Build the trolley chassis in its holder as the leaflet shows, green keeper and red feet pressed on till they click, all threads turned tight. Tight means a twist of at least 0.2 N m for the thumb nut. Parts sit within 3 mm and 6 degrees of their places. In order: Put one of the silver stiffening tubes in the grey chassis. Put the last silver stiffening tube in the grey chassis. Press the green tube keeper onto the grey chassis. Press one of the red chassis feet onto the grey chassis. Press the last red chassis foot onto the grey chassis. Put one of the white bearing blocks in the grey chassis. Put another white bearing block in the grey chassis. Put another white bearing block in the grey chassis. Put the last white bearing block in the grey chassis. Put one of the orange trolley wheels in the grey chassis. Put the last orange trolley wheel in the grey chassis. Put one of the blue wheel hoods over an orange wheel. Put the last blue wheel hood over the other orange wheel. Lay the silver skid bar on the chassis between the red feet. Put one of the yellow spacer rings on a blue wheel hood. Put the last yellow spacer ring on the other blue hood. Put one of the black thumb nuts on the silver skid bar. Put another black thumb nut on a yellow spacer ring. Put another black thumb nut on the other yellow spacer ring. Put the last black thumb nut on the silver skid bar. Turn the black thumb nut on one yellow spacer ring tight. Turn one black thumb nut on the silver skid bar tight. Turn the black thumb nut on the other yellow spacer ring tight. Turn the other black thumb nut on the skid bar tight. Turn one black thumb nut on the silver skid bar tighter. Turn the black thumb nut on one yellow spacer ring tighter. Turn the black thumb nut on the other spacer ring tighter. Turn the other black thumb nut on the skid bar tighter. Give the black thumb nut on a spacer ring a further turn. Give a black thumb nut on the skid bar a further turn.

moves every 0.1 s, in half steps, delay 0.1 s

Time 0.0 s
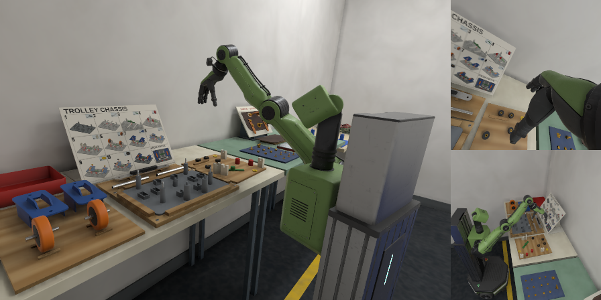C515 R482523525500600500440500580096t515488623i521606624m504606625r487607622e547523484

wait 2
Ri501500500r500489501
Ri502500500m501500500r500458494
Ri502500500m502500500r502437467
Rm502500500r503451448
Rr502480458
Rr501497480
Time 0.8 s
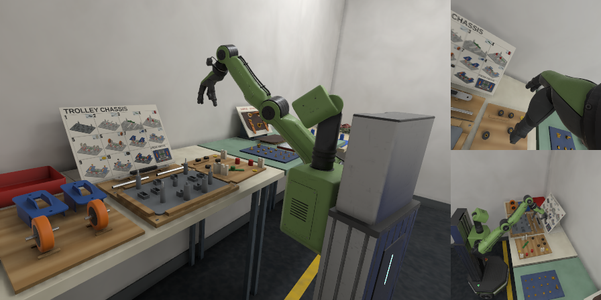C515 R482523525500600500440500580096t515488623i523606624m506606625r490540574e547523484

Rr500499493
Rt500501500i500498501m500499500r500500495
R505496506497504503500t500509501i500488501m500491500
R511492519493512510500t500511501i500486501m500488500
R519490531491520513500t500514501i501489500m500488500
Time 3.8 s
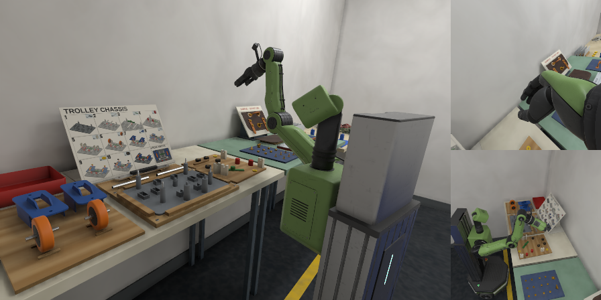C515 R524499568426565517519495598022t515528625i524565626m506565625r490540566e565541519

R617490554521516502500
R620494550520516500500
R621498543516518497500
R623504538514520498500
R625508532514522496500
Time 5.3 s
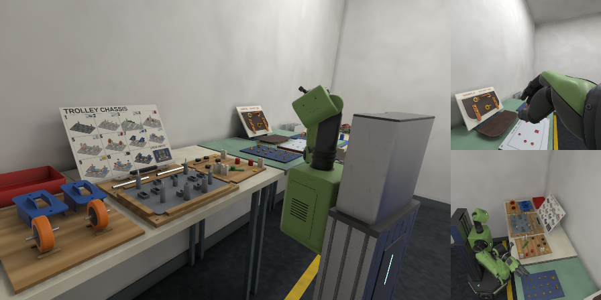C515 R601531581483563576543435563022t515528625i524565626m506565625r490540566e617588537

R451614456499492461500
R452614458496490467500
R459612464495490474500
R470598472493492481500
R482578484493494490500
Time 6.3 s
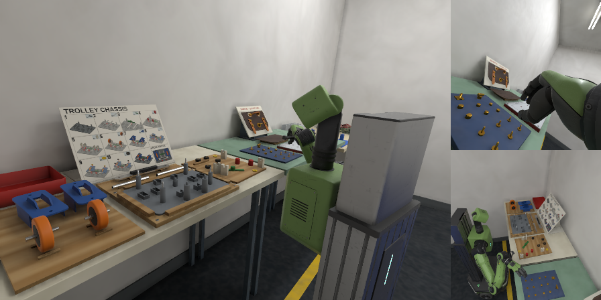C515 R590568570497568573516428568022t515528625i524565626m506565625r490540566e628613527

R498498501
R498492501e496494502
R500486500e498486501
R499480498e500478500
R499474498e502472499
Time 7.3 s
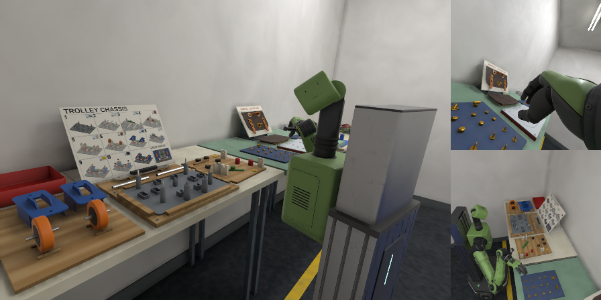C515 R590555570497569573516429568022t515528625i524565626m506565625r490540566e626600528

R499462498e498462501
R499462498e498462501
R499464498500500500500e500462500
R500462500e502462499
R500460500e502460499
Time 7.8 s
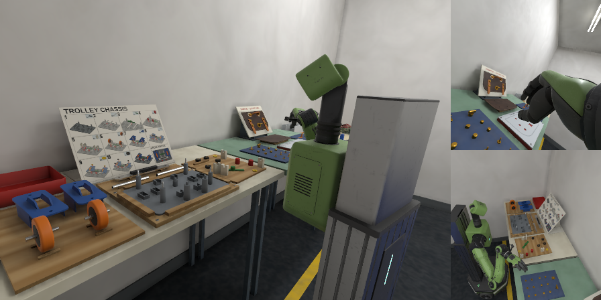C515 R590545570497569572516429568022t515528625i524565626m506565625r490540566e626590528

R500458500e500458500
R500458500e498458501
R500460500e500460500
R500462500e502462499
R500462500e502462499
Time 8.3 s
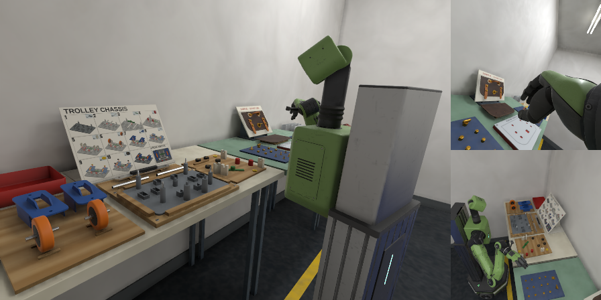C515 R590532570497569573516429568022t515528625i524565626m506565625r490540566e626579528

R499462498e502462499
R499460498e498460501
R500462500e500462500
R498464501e500462500
R500462500e502462499
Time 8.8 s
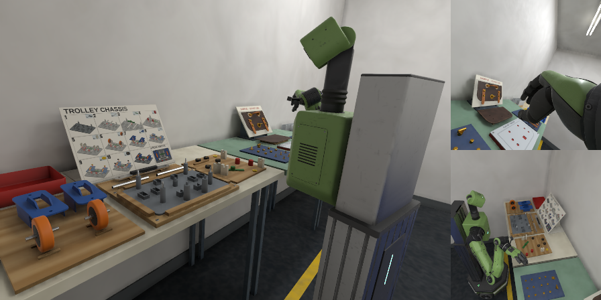C515 R590523570497569573516429568022t515528625i524565626m506565625r490540566e626568528

R500460500e500460500
R500460500e500460500
R499462498e500462500
R499462498e500462500
R500462500e500462500
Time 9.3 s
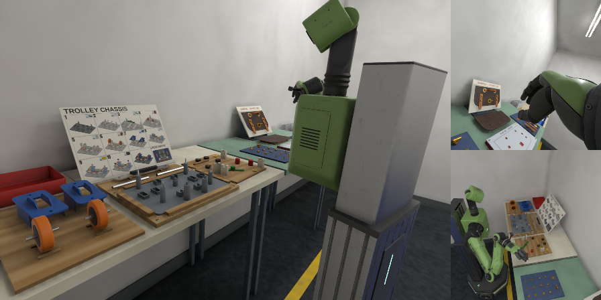C515 R590512570497569573516429568022t515528625i524565626m506565625r490540566e626558528

R500462500e500462500
R500462500e500462500
R500462500e500462500
R500462500e500462500
R500462500e500462500
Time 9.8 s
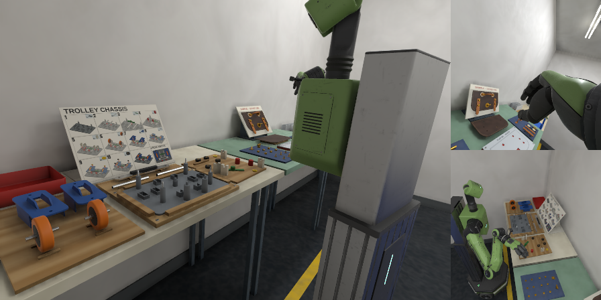C515 R590502570497569573516429568022t515528625i524565626m506565625r490540566e626547528

R500464500e502462499
R499462498e500462500
R499460498e498460501
R498460501e500460500
R498462501e502460499
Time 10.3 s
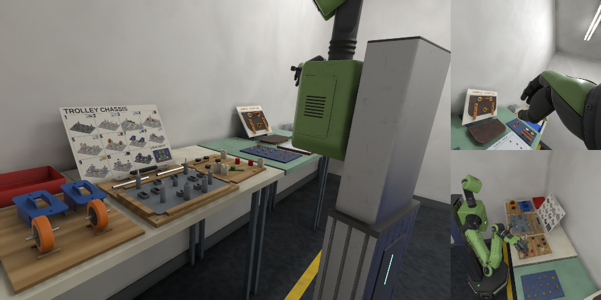C515 R590490570497569573516429568022t515528625i524565626m506565625r490540566e626537528

R500462500e502460499
R500460500e500460500
R499458498e498460501
R499460498e500460500
R500460500e502460499
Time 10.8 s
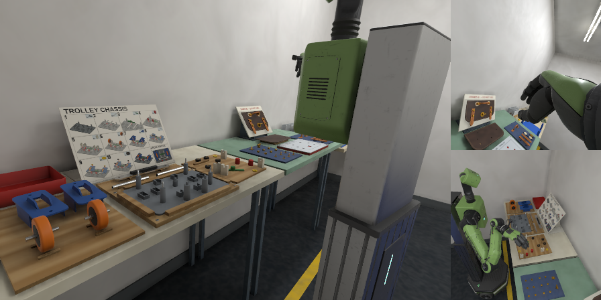C515 R590480570497569573516429568022t515528625i524565626m506565625r490540566e626526528

R500462500e502460499
R500464500e504462498
R500470500e508466494
R499478498e508472494
R499484498e504482498
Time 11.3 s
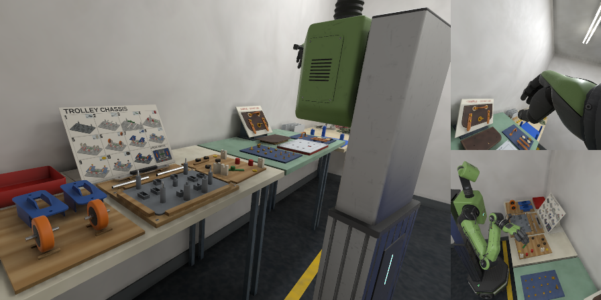C515 R590471570497569573516429568022t515528625i524565626m506565625r490540566e628516527

R500490500e500490500
hold
hold
hold
hold
B500500503
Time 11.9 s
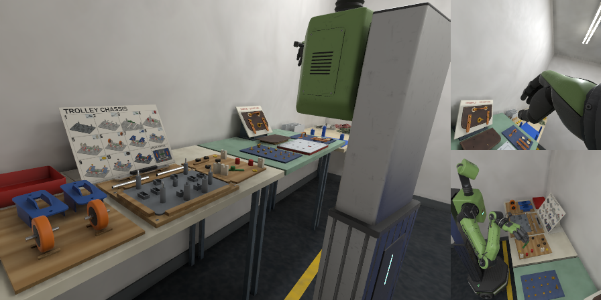C515 R590469570497569573516429568022t515528625i524565626m506565625r490540566e628515527

B500500510
R498498501 B500500520
B500500530
B500500539
R497500499 B500500547
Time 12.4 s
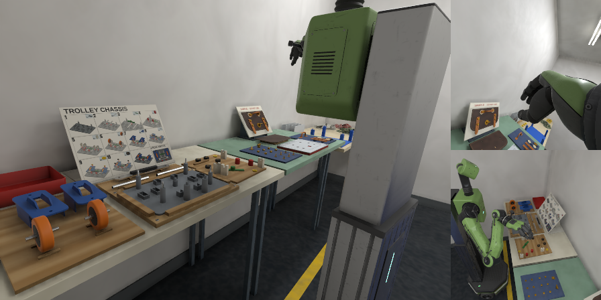C515 R576469570491569572510429569022t515528625i524565626m506565625r490540566e618515531

R497500499 B500500555
B500500561
R498498499 B500500567
B500500572
B500500576
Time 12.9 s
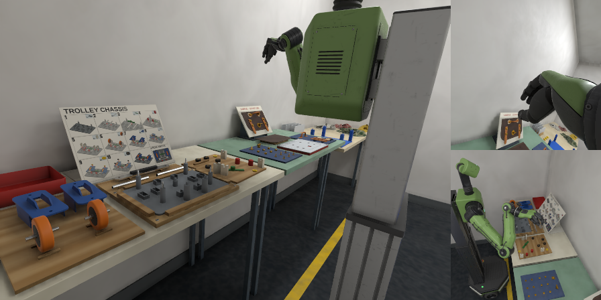C515 R539469564474569568493429570022t515528625i524565626m506565625r490540566e589515536

R498500498500500500500 B500500578
B500500579
B500500580
B500500580
B500500578
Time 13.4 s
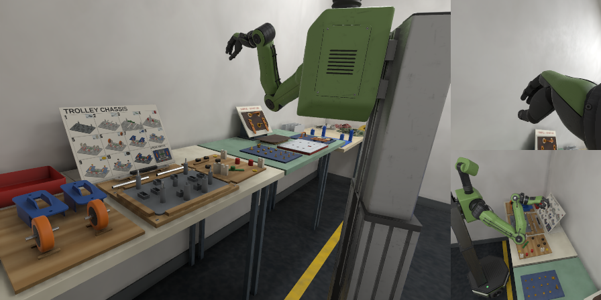C515 R496469545454569556472429565022t515528625i524565626m506565625r490540566e552515532

B500500575
B500500571
B500500566
B500500559
B500500552
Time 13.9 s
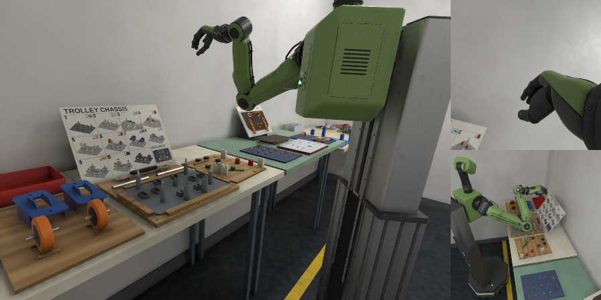C515 R463469515441569541455429554022t515528625i524565626m506565625r490540566e522515520

R502498501 B500500545
B500500537
B500500527
B500500518
R502500501 B500500509
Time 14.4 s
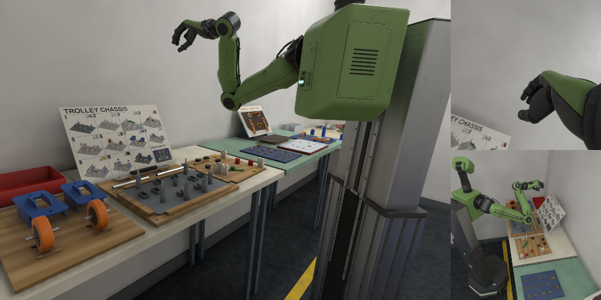C515 R453469502437569535450429549022t515528625i524565626m506565625r490540566e509515512

hold
hold
hold
hold
R498528499497502493500
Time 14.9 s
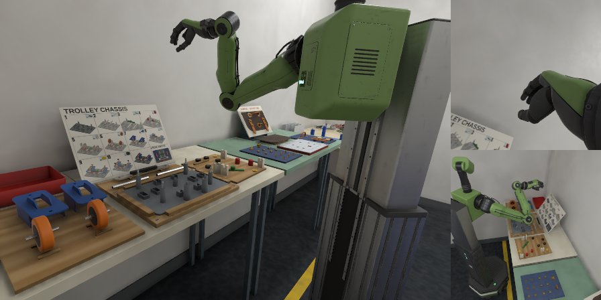C515 R452470502437569535449429549022t515528625i524565626m506565625r490540566e509515512

R498558499494504484500
R497574501493504481500
R497576501495502482500
R498578499495502482500
R498578499492504483500
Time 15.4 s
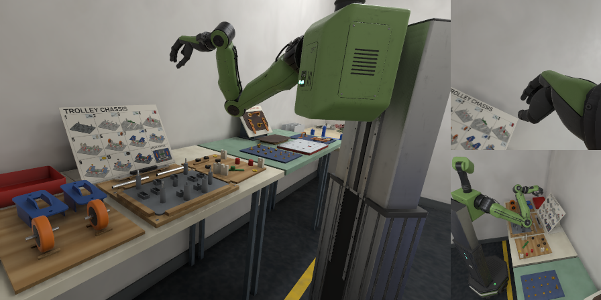C515 R452489502449580532441440554022t515528625i524565626m506565625r490540566e516523512

R497578498492504480500
R497578498493504478500
R496578499491504477500
R496578499490504479500
R496578499491504477500
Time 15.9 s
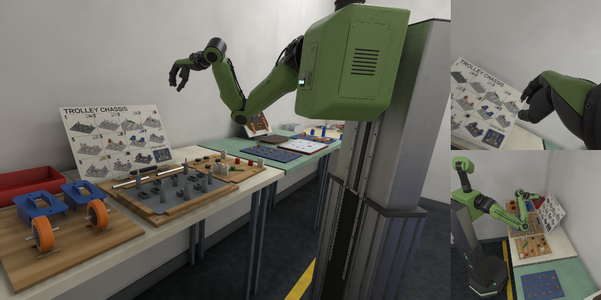C515 R452513502469591526432459561022t515528625i524565626m506565625r490540566e522531509

R496576499491504477500
R496568499492504483500
R498558499495502487500
R500552500497500491500
R500550500496500495500
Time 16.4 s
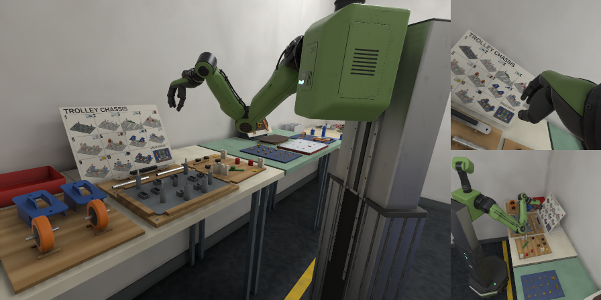C515 R452529502482596521429472564022t515528625i524565626m506565625r490540566e526537506

R500548500495500497500
R498548499495500497500
R498548499495500497500
R500548500495500497500
R500548500496500495500
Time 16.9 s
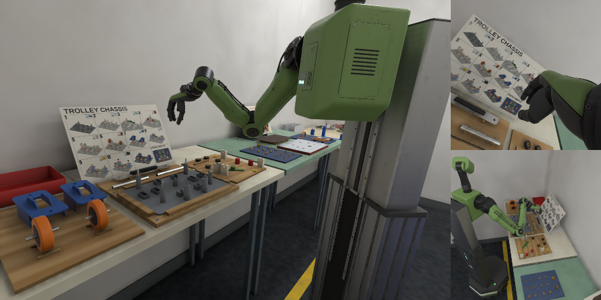C515 R452543502485597517428478566022t515528625i524565626m506565625r490540566e533541505

R500548500
R500548500497498498500
R498548499495500497500
R498548499495500497500
R500548500495500497500
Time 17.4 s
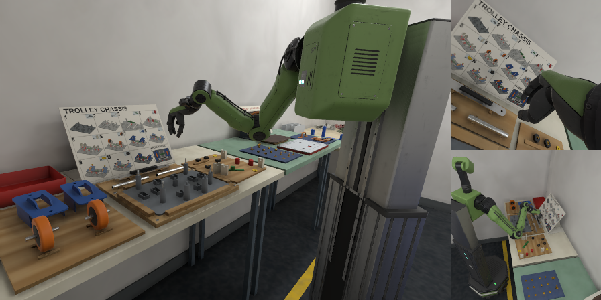C515 R452556501489598513427483566022t515528625i524565626m506565625r490540566e538545503

R500548500495500497500
R500548500496500495500
R500548500496500495500
R498548499495500497500
R500550500495500497500
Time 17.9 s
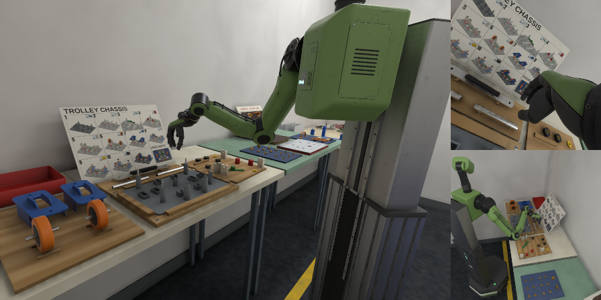C515 R452570502493599509426489567022t515528625i524565626m506565625r490540566e542548501

R500548500495500497500
R500544500495500497500
R500538500495502497500
R500524500
hold
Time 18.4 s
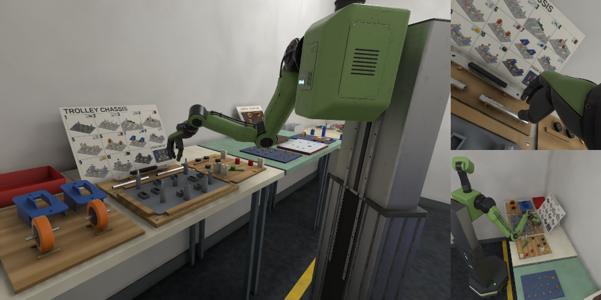C515 R452581501496600505427494568022t515528625i524565626m506565625r490540566e544550498

R500500500
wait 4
R498498499
hold
hold
hold
R492516487498496496500
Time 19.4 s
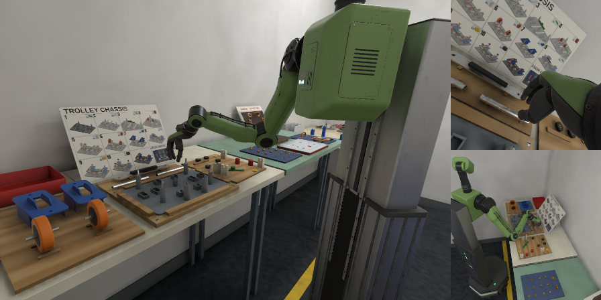C515 R452581501496600505427494568022t515528625i524565626m506565625r490540566e543550498

R485534476494492494500
R488542482494494494500
R494544494
R500538500497498498500
R502526501
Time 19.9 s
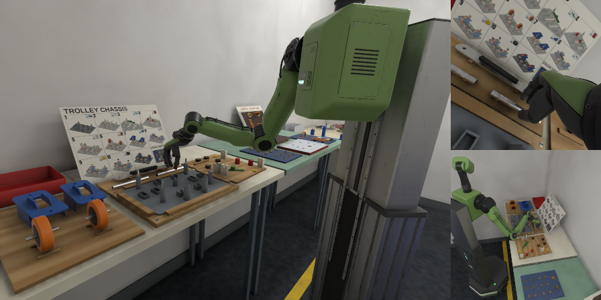C515 R450591498500600500424500565022t515528625i524565626m506565625r490540566e542553492

R501512498
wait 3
Rt501500500
Ri501499499
hold
Rt501499500
R500504500t501504500i500497500m500495500
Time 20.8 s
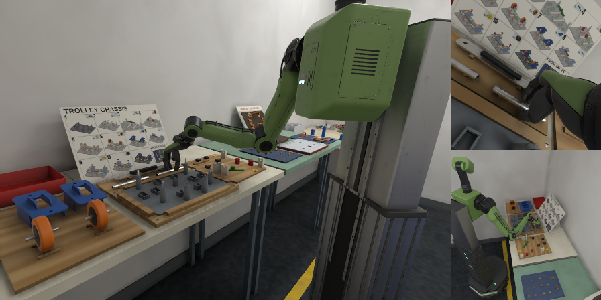C515 R450592498500600500423500564021t514529624i524565625m506565625r490540566e542553492

hold
Rt501505500i499497501m500494500
Rt501506500i500496501m500494500
Rt501506500i500495500m500494500
Rt502507499i500493499m500500499
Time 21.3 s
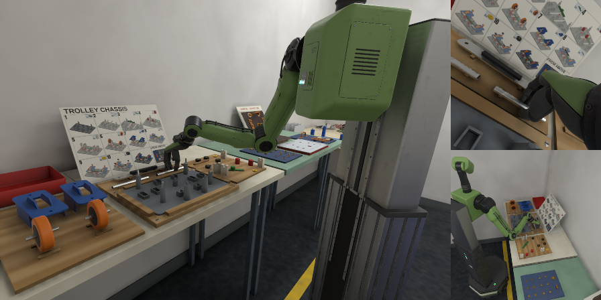C515 R449592498500600500423500564012t514532625i524559626m506559626r490540566e542553492

R501506503t502509499i500498499
Rt502506499i499498500m500497499
Rt502510497i499496498m500494498r500500499
Rt502513496i498492498m500492498r500500497
R501502503t503514495i498492497m500492497
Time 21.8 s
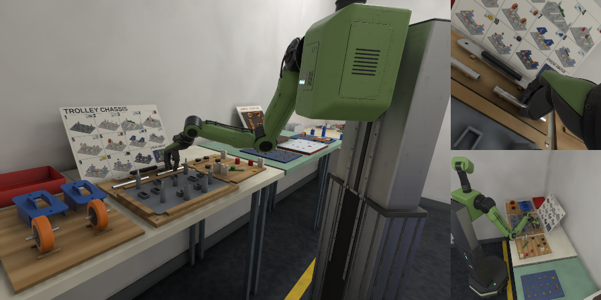C515 R449592497500600500423500564010t514533625i524558626m506558626r490540565e542553492

R501476503502502501500r500500497
R501444503503504502500r500500497
R502416501506506502500t502513496i499494498
R506404506506512499500r500500497
R513410528507524497500
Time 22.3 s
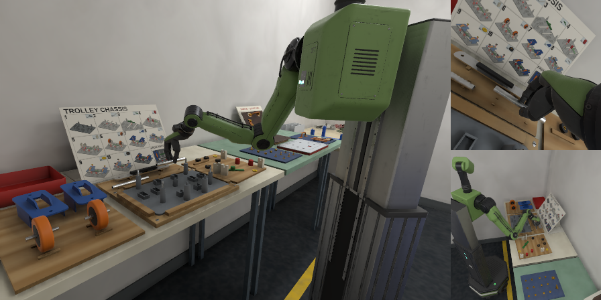C515 R450576498500600503427497568009t514534624i523558626m507557626r490541560e538550495

R521426551506534494500r500501497
R531456565504540493500
R536482568506542492500
R532498556504534493500t501513496r500501498
R524502540503524495500
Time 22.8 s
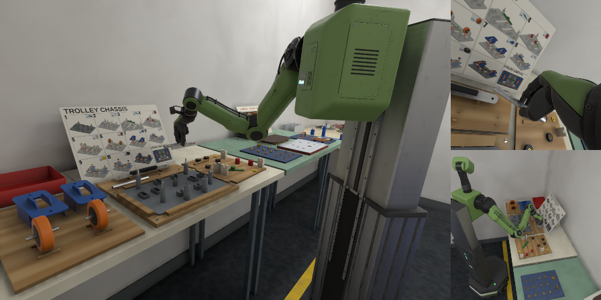C515 R459566515507599507456497590009t514534624i523558626m507558626r490542556e535543504

R514502522502512497500
R504500508501504498500
hold
hold
hold
B500500497
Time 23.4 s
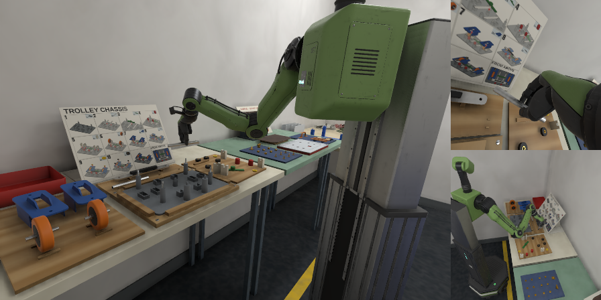C515 R460566516509599507459497591009t514534624i523558626m507558626r490542556e535542505

B500500491
B500500483
B500500476
R502500501 B500500469
B500500463
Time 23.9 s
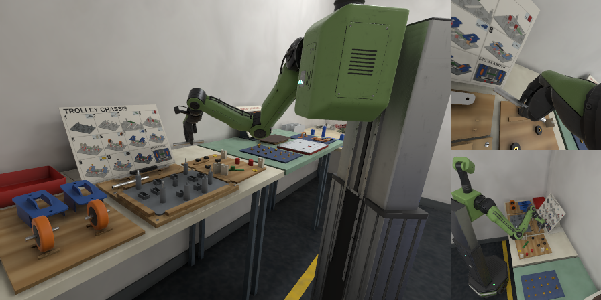C515 R469566527509599507467497594009t514534624i523558626m507558626r490542556e542542509

Rm499492496r500501500 B500500457
B500500452
B500500446
R502500501 B500500441
B500500436
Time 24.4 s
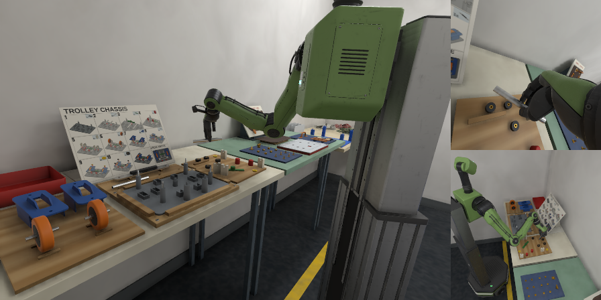C515 R494566547511599505487497599009t514534624i523558626m506557625r490543556e561542515

B500500432
B500500428
B500500425
B500500422
B500500420
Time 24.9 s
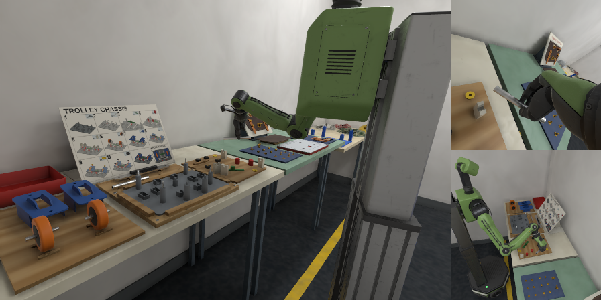C515 R530566565512599502512497599009t514534624i523558626m506557625r490543556e589542517

Rt500512496i500494498 B500500418
B500500417
B500500416
B500500416
Rt501513497i499496499 B500500417
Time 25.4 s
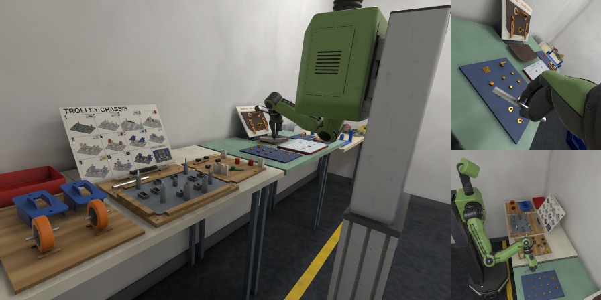C515 R580566574512599498543497590009t513533624i525557625m506557625r490543556e621542509

B500500418
B500500420
B500500423
B500500426
B500500429
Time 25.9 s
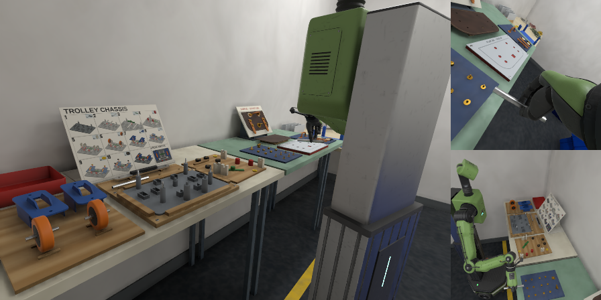C515 R628566567510599495568497574009t514533625i524558626m506557625r490543556e647542493

B500500432
B500500437
B500500442
B500500448
B500500453
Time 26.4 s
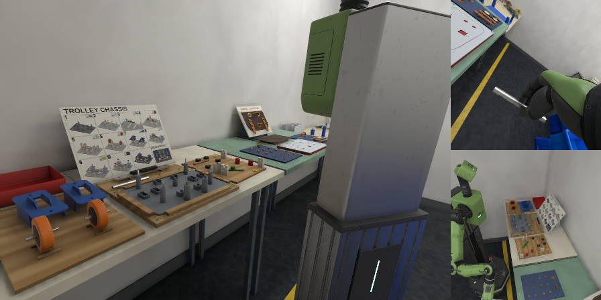C515 R664566550509599493584497554009t514533625i524558626m506557625r490543556e664542476

B500500459
B500500465
B500500471
R497500500 B500500478
B500500485
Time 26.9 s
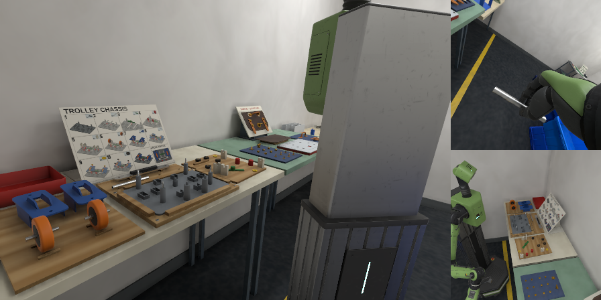C515 R679566541508599492589497545009t514533625i524558626m506557625r490543556e671542465

B500500492
B498500497
B491500500
B481500501
R501496496500500500500 B470500501
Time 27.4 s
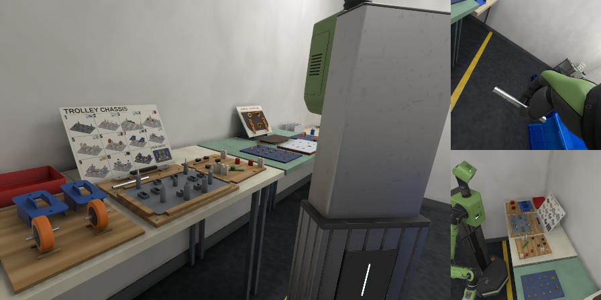C515 R681567534508599491590497544009t514533625i524558626m506557625r490543556e672542460

B460500501
B452500501
B445500501
B440500501
B436500501
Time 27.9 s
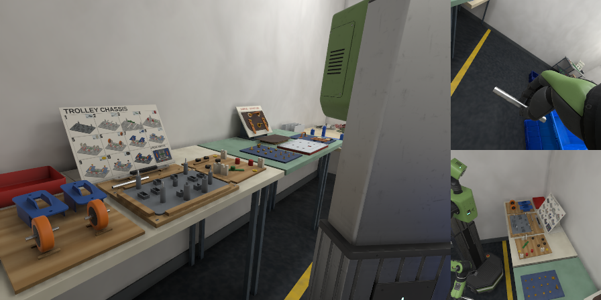C515 R684566509508599491590497544009t514533625i524558626m506557625r490543556e675542433

B434500501
B434500501
B436500501
B439500500
B445500500
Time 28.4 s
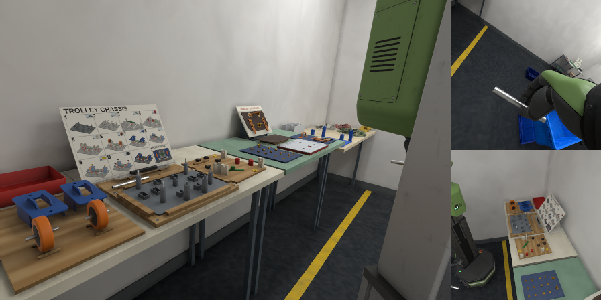C515 R688566474508599491590497544009t514533625i524558626m506557625r490543556e680542398

B452500501
B460500501
Rt502512496i499495498m499491496 B469500500
B479500500
B490500500
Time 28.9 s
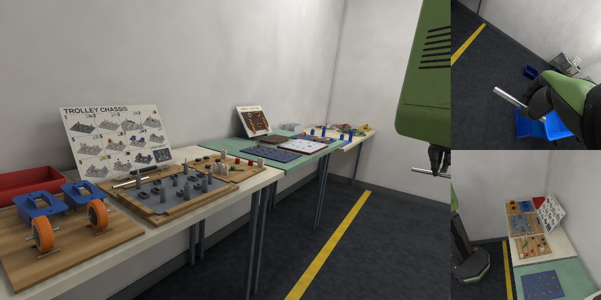C515 R691566453508599492590497544009t514533625i524557625m506557625r490543556e682542378

B498500502
B501500506
B501500513
B500500520
B500500526
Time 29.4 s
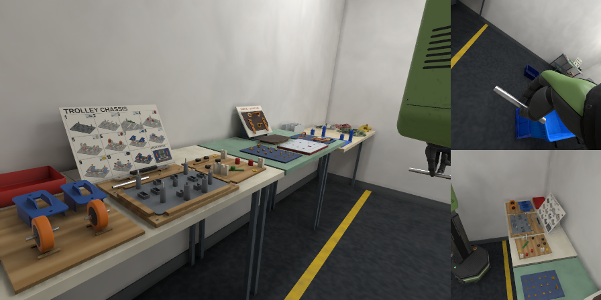C515 R685566458508599492587497548009t514533625i524557625m506557625r490543556e681542381

B500500531
B500500537
R499500502 B500500542
R497498500 B500500547
B500500552
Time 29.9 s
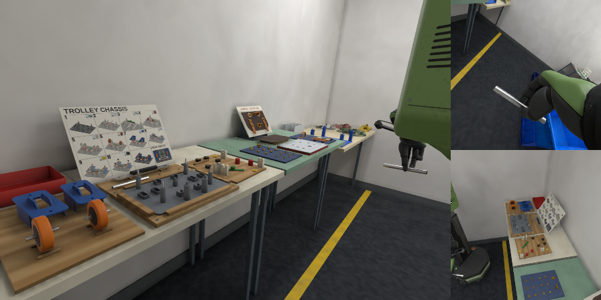C515 R663566471509599493579497561009t514533625i524557625m506557625r490543556e672542393

B500500557
B500500562
B500500566
B500500569
R497500499 B500500572
